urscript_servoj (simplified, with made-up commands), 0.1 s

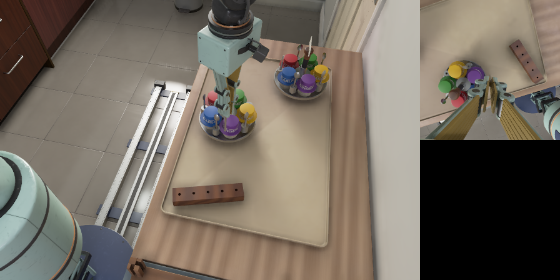R joints 54 26 122 -2 32 63, 385 -498 1032, -2 -1 -100, -90 43 1, 4. Torso joints 156. Camera -180 -590 1684, 57 13 -81, 23 -97 0
servoj([0.9416, 0.4587, 2.1300, -0.0356, 0.5589, 1.1025])
rq_move(249)
set_torso([0.156])

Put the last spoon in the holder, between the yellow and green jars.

servoj([0.8994, 0.4846, 2.0645, -0.0036, 0.5936, 1.2832])
rq_move(255)
